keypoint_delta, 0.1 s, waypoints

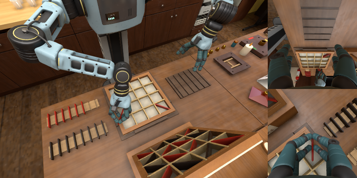R -71 545 209, -11 90 -43, -97 -1 23, 0, tips 19 -7 131, 19 6 130, -19 10 131, -19 -9 131. L 271 451 476, -27 95 -12, 42 0 -91, 112, tips 19 66 131, 19 -66 131, -19 -66 131, -19 66 131. Base. Camera 622, -1 83 56, 100 1 0

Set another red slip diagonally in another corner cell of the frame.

R533509488489498498491498502t500502499i500497498m500496498r500504498 L500499499500502502500500502t500500500i500500500m500500500r500500500 B500500500
